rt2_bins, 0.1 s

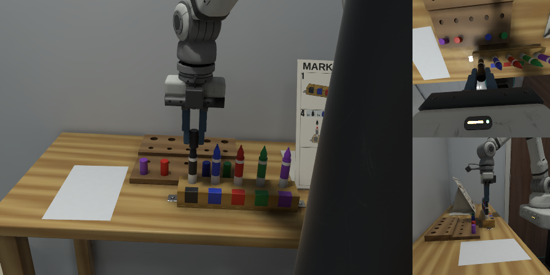R 493 201 144, -1 0 -100, -6 -100 0, 18. Base. Camera -177 219 463, 90 -6 -43, -4 -100 4

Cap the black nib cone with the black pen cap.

0 128 128 124 128 128 128 255 128 128 128
